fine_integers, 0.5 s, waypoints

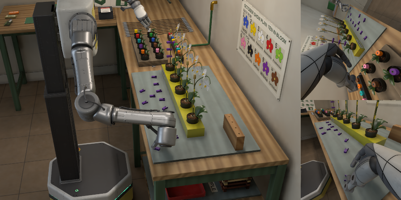R 360 -562 47, -39 40 -83, 73 68 -2, 13, tips 16 29 123, 18 72 123, 7 46 81, -11 43 72. L 462 377 221, 50 4 -87, -8 100 0, 13, tips 16 -30 123, 18 -71 124, 7 -47 80, -11 -44 71. Base. Camera 133 -1901 1163, 12 83 -54, 99 -16 -2
35964,-56228,4694,-10391,-23589,-2957,1341,1617,2950,12260,1770,7173,12316,657,4648,8056,-1082,4335,7166,46246,37685,22112,-1080,26164,326,1279,1624,-2983,12251,1815,-7093,12394,714,-4671,8020,-1073,-4363,7110,0,0,0

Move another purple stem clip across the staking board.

35760,-52795,6600,-17947,-19947,-4014,1306,1611,2949,12223,1772,7106,12397,649,4657,8074,-1081,4332,7189,46217,37738,22094,-1088,26163,311,1242,1628,-2966,12250,1814,-7097,12397,713,-4628,7978,-1072,-4370,7110,3,5,2
